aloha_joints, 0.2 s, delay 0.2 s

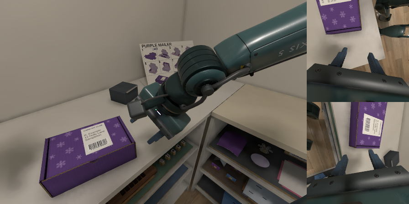R joints 156 34 -135 134 -72 34 -42, 376 -72 151, 41 37 -83, 68 48 55, 60. L joints 146 65 -122 119 -56 89 -47, 353 255 182, 4 -17 -99, -99 11 -6, 60. Torso joints 243. Base. Camera 116 -25 394, 82 -23 -52, -27 -96 0
[2.556, 1.133, -2.121, 2.070, -0.984, 1.562, -0.818, 0.55, 2.724, 0.601, -2.355, 2.339, -1.260, 0.588, -0.741, 0.55, 0.243, 0.000, 0.000, 0.000]

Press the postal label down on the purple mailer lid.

done
